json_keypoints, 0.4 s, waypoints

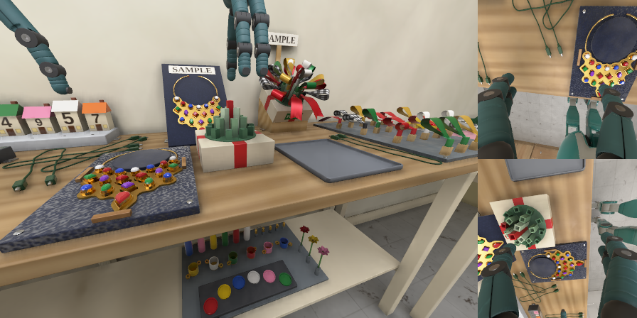R 494 -114 1039, 0 1 -100, -100 5 0, 126, tips 0 -75 145, 12 74 146, -12 74 147. L 499 211 1027, 1 13 -99, 2 -99 -13, 126, tips 0 75 145, 12 -74 147, -12 -74 147. Base. Head -16 23. Camera 193 -26 1009, 89 -26 -38, -28 -96 0
{"right": {"points": [493.1, -115.0, 1159.1, 566.7, -117.9, 1039.5, 420.7, -110.7, 1038.8], "thumb": [0.0, -75.0, 145.3], "index": [11.5, 74.3, 146.4], "middle": [-11.5, 73.9, 146.6]}, "left": {"points": [498.3, 196.2, 1145.7, 500.8, 138.8, 1017.4, 497.3, 283.7, 1035.8], "thumb": [0.0, 75.1, 145.3], "index": [11.5, -74.1, 146.5], "middle": [-11.5, -74.1, 146.5]}, "base": [0.0, 0.0, 0.000], "head": [-0.281, 0.393]}

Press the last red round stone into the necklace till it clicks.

{"right": {"points": [493.6, -115.0, 1158.9, 567.1, -118.0, 1039.2, 421.2, -110.8, 1038.6], "thumb": [0.0, -75.4, 145.4], "index": [11.5, 74.2, 146.4], "middle": [-11.5, 74.5, 146.4]}, "left": {"points": [497.9, 198.0, 1148.0, 500.0, 140.9, 1019.7, 496.6, 285.7, 1038.3]}, "head": [-0.276, 0.393]}
